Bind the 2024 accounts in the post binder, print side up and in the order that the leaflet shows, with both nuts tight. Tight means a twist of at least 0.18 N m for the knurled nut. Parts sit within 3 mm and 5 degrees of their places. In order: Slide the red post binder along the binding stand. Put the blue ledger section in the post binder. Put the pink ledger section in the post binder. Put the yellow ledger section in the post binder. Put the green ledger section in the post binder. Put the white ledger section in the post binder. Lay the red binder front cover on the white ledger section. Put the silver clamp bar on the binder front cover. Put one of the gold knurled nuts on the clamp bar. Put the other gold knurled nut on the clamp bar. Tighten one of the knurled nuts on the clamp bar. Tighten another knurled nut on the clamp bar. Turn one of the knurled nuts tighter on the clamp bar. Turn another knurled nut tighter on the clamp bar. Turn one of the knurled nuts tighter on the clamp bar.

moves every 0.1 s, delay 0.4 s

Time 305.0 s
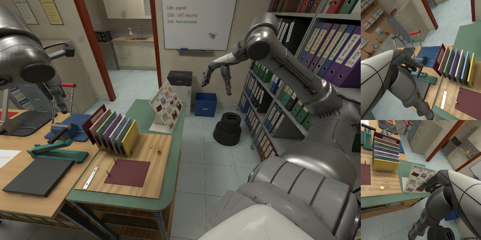C538 R539563385500600500433500574104t509490633i525612635m507613635r489613631e620563331 L405560352500600500567500426104t509510633i525388635m506387635r489387631e379534258 E458539

B500456532
B500452536
B501448539
B501445541
B501442543
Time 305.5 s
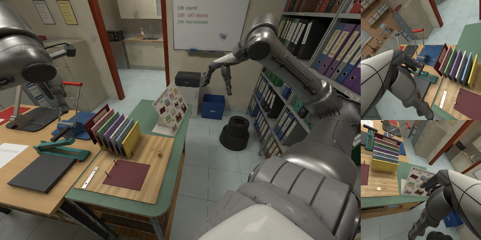C538 R539563385500600500433500574104t509490633i525612635m507613635r489613631e619563331 L405559352500600500567500426104t509510633i525388635m506387635r489387631e378534258 E458539

B501440544
B501438546
B501437547
B501437547
B501437547
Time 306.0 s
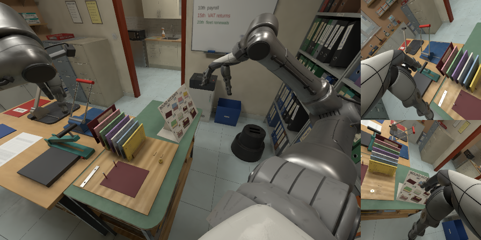C538 R539563385500600500433500574104t509490633i525612635m507613635r489613631e620563335 L405559352500600500567500426104t509510633i525388635m506387635r489387631e380534258 E458539

B501438547
B501439545
B501441544
B501444542
B500447540
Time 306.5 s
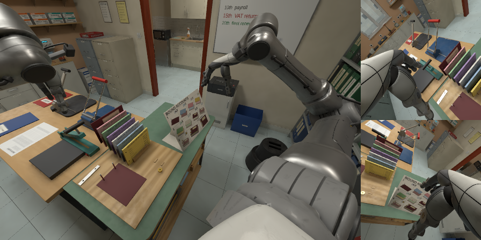C538 R539563385500600500433500574104t509490633i525612635m507613635r489613631e619563331 L405559352500600500567500426104t509510633i525388635m506387635r489387631e378534257 E458539

B500450537
B500454535
B500458531
B500463527
B500469523
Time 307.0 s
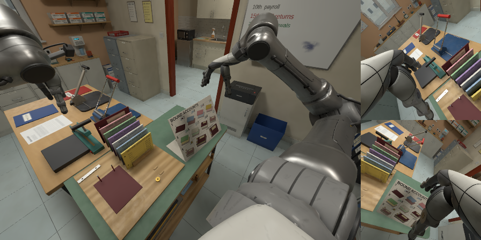C539 R539563385500600500433500574104t509490633i525612635m507613635r489613631e619563331 L405559351500600500567500426104t509510633i525388635m506387635r489387631e378534257 E458539

B500475519
B500480515
B500486510
B500492506
hold
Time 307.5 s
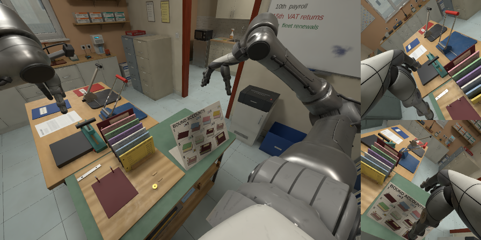C539 R539563385500600500433500574104t509490633i525612635m507613635r489613631e619563330 L404559351500600500567500426104t509510633i525388635m506387635r489387631e377534256 E458539

hold
hold
E507502
E529509
E561518
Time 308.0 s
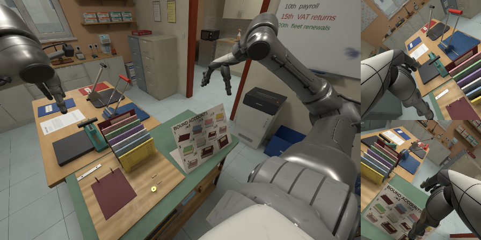C539 R539563385500600500433500574104t509490633i525612635m507613635r489613631e619563330 L404559351500600500567500426104t509510633i525388635m506387635r489387631e377534256 E458539

E590526
E605530
E598529
E572521
hold
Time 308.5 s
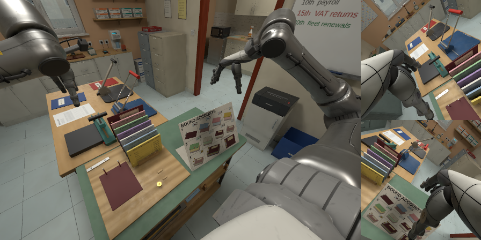C540 R554563381500600500440500580104t509490633i525612635m507613635r489613631e629563319 L417559361500600500560500420104t509510633i525388635m506387635r489387631e381533269 E463540

hold
hold
hold
hold
hold
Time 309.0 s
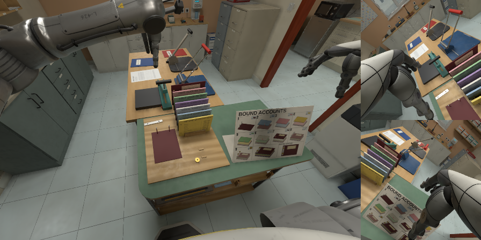C548 R614560345500600500481500598104t509490633i525612635m507613635r489613631e654560257 L482556386500600500519500402104t509510633i525388635m506387635r489387631e410531319 E489548

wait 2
Rr500489501
Rr499455493
Ri501500500r499437468
Rr500447443
Rr500476450
Rr501496473
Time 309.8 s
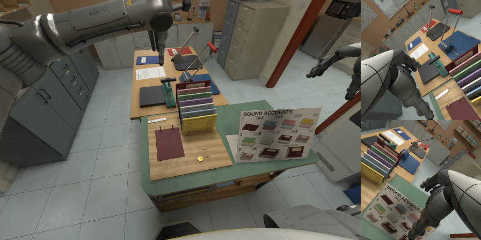C548 R616560343500600500483500599104t509490633i525612635m507613635r489606632e655560254 L485556386500600500517500401104t509510633i525388635m506387635r489387631e411531321 E490548

hold
Rr501500498
L498500498
L496503500
L493508502501500499500
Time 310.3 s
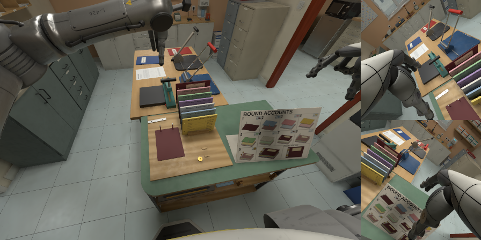C548 R616560343500600500483500599104t509490633i526612635m507613635r488543573e655560254 L485556386500600500517500401104t509510633i525388635m506387635r489387631e411531321 E490548

L489514504502501498500
L484521505503501497500e486525498
L479527506503501496500e482532496
Re500498501 L476533505504502496500e478538493
L473538504505502496500e475541490
L471543501506502496500e473546485
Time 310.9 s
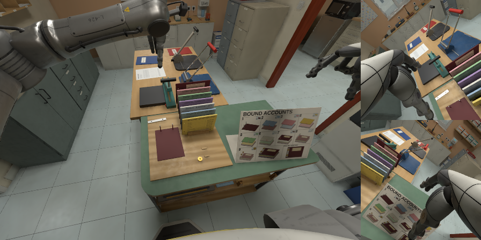C548 R616560343500600500483500599104t509490633i526612635m507613635r489543571e654560254 L482560388501600501516501401104t509510633i525388635m506387635r489387631e409534321 E490548

L468547498506502497500e470549479
L467549493507503497500e470550474
L465551487507503497500e467553466
L465551480508503497500e468552460
L466552474508504498500e469550454
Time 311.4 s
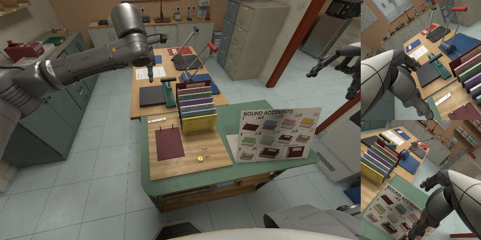C548 R616560343500600500483500599104t509490633i526612635m507613635r489543571e655560254 L470578391508599509514507401104t509510633i525388635m506387635r489387631e396554315 E490548

L469549467508505500500e471547448
L471546460508506500500e473542443
L475543455508506501500e475537439
L478539450507506502500e477531437
L482534446507507502500e481525436
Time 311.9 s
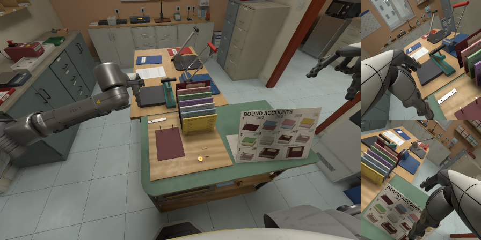C548 R616560343500600500483500599104t509490633i526612635m507613635r489543571e655560254 L453605385513597521508520402104t509510633i525388635m506387635r489387631e378580296 E490548

L487528444506508502500e483518436
L491523444505509503500e486512439
L495518444505509503500e489506442
L498513446505509503500
L501509449504508502500
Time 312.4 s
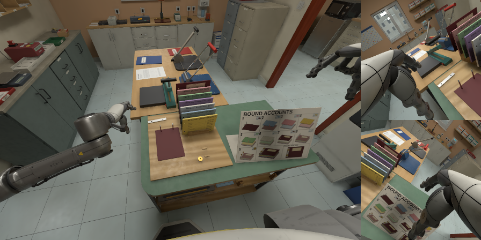C548 R616560343500600500483500599104t509490633i526612635m507613635r489543571e655560254 L441626362514593534496534406104t509510633i525388635m506387635r489387631e365598264 E490548

L503506453503508502500
L504503458502508502500
L504502464502507502500
L504500471501505501500
L504499478501504501500
